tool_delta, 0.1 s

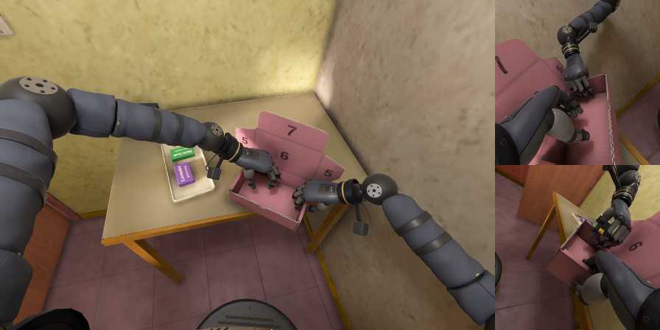R 171 617 309, -16 99 7, -92 -17 36, 3, tips 16 41 121, 21 59 124, 4 59 123, -13 59 120, -27 60 109. L 50 562 359, 22 97 -9, -97 22 3, 33, tips 13 -13 127, 21 -62 125, 4 -61 125, -13 -63 122, -28 -64 109. Base. Head 3 52. Camera 1442, 0 79 61, 100 0 0

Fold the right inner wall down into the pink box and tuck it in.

R485513505499504487497t502520490i500481492m500493497r500499500l500500500 L503495482501499488488t501486498i500497500m500497500r500497500l500497500 B500500500
